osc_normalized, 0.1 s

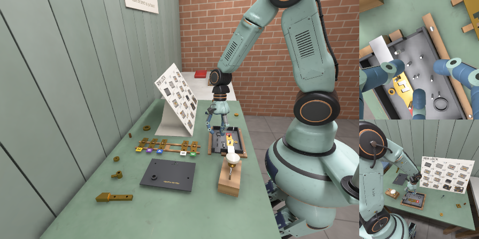R 291 -65 85, -3 28 -96, 56 -79 -25, 41, tips 0 -29 146, 24 14 147, -25 14 147. Base. Camera 317 599 524, 21 -85 -49, -98 -21 -6

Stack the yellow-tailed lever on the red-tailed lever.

[0.109, 0.060, 0.002, -0.045, -0.048, 0.207, 0.42, 0.000, 0.000, 0.000, 0.000, 0.000, 0.000, 0.000, 0.000, 0.000, 0.000, 0.000, 0.000]
